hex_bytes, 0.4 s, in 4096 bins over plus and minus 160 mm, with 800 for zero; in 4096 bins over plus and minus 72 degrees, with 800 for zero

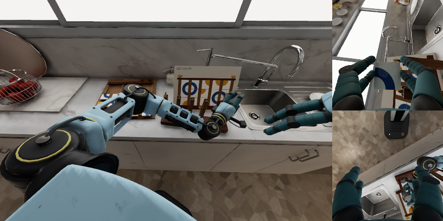R 306 225 116, 0 100 0, -85 0 52, 112, tips 19 -66 131, 19 66 131, -19 66 131, -19 -66 131. L 320 358 376, 72 -7 69, 11 99 -2, 51, tips 18 34 131, 19 -33 131, -19 -35 131, -19 35 131. Base. Head 32 49. Camera 1531, 0 75 66, 100 0 0

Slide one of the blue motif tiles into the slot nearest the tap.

8008008008008008000008008008008008008008008008008008008007DA8198358097F480B8BB80080080080080080080081B7F48007E77F3800800800800800
